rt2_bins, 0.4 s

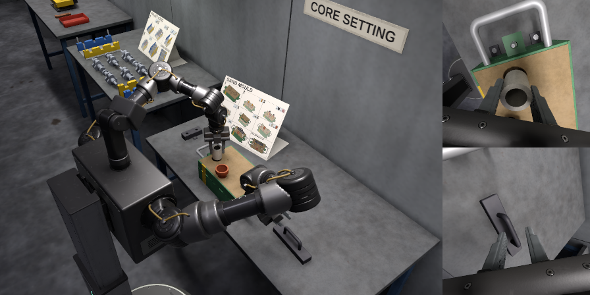R 497 -332 138, 54 -17 -82, 78 -26 57, 31. L 549 129 157, 0 0 -100, 81 -58 0, 43. Base. Camera -273 -902 1269, 49 59 -64, 77 -64 -1

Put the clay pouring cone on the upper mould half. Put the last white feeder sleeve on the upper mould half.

0 128 108 110 122 114 153 183 128 128 128 128 128 128 186 128 128 128
